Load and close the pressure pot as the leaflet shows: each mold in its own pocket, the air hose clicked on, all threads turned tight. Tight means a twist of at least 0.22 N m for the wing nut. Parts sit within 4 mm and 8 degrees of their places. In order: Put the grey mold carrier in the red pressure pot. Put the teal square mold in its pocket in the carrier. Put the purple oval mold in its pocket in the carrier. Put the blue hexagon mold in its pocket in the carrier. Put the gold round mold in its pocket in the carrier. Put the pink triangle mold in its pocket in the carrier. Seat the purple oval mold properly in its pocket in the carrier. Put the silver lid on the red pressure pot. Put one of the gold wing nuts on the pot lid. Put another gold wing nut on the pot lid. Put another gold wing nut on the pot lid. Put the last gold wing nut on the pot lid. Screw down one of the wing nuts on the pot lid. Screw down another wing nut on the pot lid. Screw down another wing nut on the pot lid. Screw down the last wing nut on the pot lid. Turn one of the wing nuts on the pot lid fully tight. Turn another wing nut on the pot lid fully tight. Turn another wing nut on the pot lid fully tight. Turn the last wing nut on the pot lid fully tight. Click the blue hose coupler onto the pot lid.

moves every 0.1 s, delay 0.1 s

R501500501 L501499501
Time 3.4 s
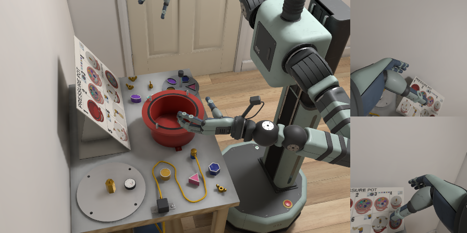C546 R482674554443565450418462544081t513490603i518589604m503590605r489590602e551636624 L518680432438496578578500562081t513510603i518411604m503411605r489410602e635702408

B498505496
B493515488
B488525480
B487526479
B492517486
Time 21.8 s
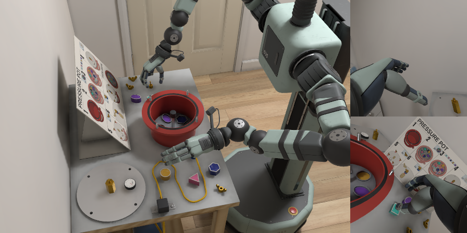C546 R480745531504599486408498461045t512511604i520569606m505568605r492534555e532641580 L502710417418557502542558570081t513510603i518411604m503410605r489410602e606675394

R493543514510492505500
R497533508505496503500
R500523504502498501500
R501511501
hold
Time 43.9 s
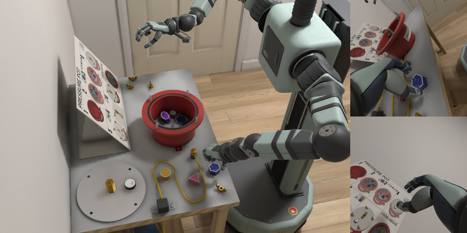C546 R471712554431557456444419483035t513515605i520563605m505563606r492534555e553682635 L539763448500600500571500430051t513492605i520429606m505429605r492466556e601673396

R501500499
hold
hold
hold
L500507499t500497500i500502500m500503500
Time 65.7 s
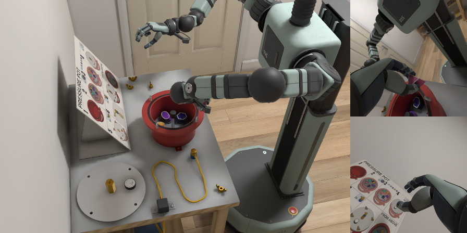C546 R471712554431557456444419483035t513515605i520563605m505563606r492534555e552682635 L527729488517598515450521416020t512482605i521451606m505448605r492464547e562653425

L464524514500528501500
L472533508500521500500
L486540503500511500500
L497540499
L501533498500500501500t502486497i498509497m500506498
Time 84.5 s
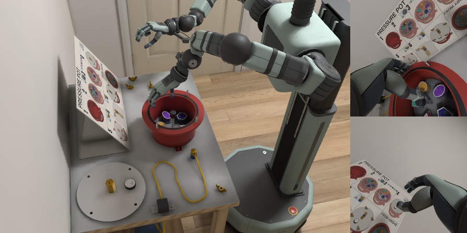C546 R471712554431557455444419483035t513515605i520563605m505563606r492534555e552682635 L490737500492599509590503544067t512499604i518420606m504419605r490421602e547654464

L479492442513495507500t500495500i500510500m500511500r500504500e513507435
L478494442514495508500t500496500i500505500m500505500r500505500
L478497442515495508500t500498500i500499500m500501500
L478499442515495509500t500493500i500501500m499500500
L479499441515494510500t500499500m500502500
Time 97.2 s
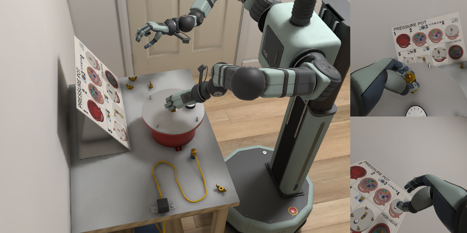C546 R471712554431557455444419483035t513515605i520563605m505563606r492534555e552682635 L501737498463578551587509549021t514479604i519447605m502444605r490449602e552660435

L501500500t500502500i500498500m500498500r500496500
Lt499506500i500493500m500494500r500492500
Li499490499m500493500r501487500
Lt499503500i499493500m501496500r500491500
L502498498i499497500m501499500r500496500
L504489495
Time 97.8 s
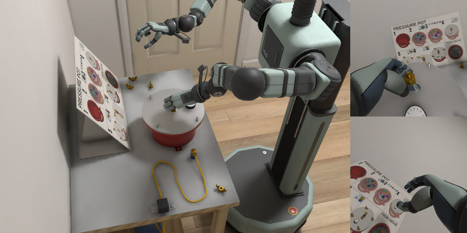C546 R471712554431557455444419483035t513515605i520563605m505563606r492534555e552682635 L501737498463578551587509549034t513484604i518438605m503437605r490437602e552660435

L507478492m500501500
L510468489
L511464487
L509469489
L507478492e515490489
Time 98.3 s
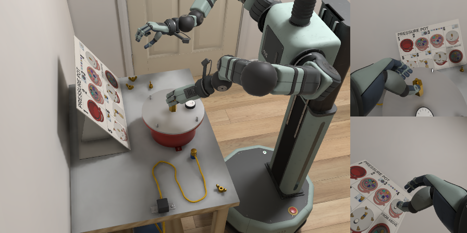C546 R471712554431557455444419483035t513515605i520563605m505563606r492534555e552682635 L504726494463578551587509549034t512484604i518437605m503438605r490437602e559651430

L504488495
hold
hold
hold
hold
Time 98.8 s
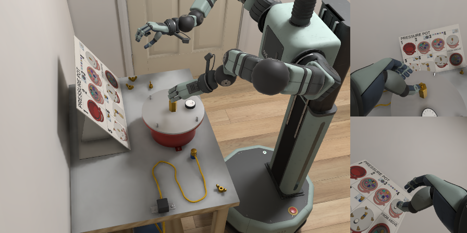C546 R471712554431557455444419483035t513515605i520563605m505563606r492534555e552682635 L505720492463578551587509549034t512484604i518437605m503438605r490437602e564648428

hold
L501500499
hold
hold
L501499499
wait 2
Li500499500
Lt500506501i499492501m500508495r500505499
Lt500515501i497483501m501519483r500518489
Lt500523500i496478499m502524467r501528472
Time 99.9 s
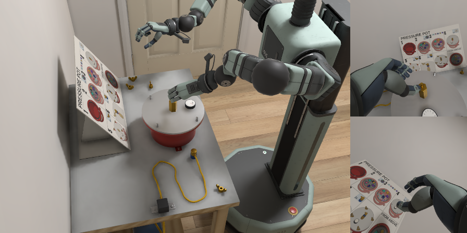C546 R471712554431557455444419483035t513515605i520563605m505563606r492534555e552682635 L505720491463578551587509549036t512487605i517433606m503443602r490440601e564648427

Lt500521498i496482497m502516464r502523461
Lm501506476r501510467
Lm500502491r501501484
Lm500500497r501501494
Lm500500498r500500497
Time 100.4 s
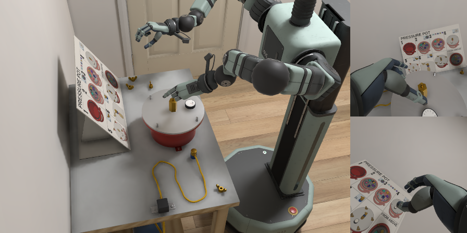C546 R471712554431557455444419483035t513515605i520563605m505563606r492534555e552682635 L505720491463578551587509549060t512510603i513411604m505464564r492466559e564648427

Lr500500497
hold
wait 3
L503507488501500498500t501499501i500505502
L505515474503499495500t500496501i500511502
L508524459505499492500t500492501i500514501
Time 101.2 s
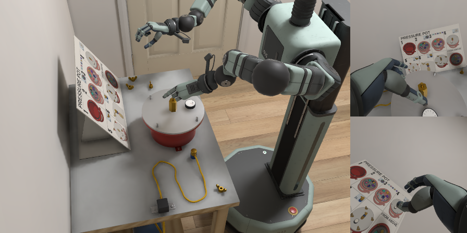C546 R471712554431557455444419483035t513515605i520563605m505563606r492534555e552682635 L505721490464578551587508549060t513511603i513412604m505463562r492466556e565649426

L512531450507499491500t500490501i500513500
L517534446508499492500t500489501i500510500
L522535447509498494500i500510500
L526534448508498498500t500494499i500505500
L530532449507497501500t500492499i500505500
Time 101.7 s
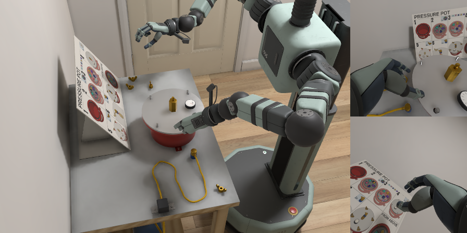C546 R471712554431557455444419483035t513515605i520563605m505563606r492534555e552682635 L512737466473576560586490551037t513497605i513431605m505463562r492466556e587669400

L534530450504496503500t500491499i500505500
L537528451502495505500t500491500
L540526453500493506500t500498500i500504500
L542524455497492506500t500489498i501514497m500500498r500500498e571524514
L539524461495492506500t500499500i499500500m500500501r500499500
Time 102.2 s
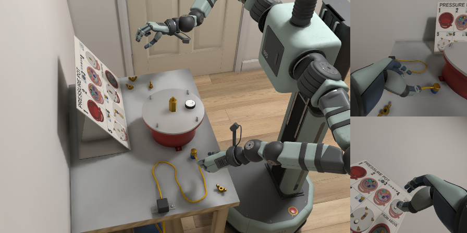C546 R471712554431557455444419483035t513515605i520563605m505563606r492534555e552682635 L530752440464569562582492557023t513487605i513438605m505463562r492466556e627690395

L534525468495493505500i500498500m500500501r500500501
L521525481497495503500t500501501i500493501m500500501r500500501
L510523491i500497500
L502514498
hold
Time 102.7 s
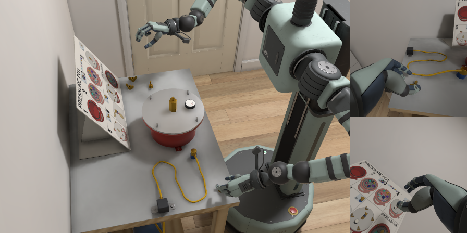C546 R471712554431557455444419483035t513515605i520563605m505563606r492534555e552681634 L544765426453570554576501566020t513484605i513439605m505464563r492466556e643695400

hold
hold
hold
hold
hold
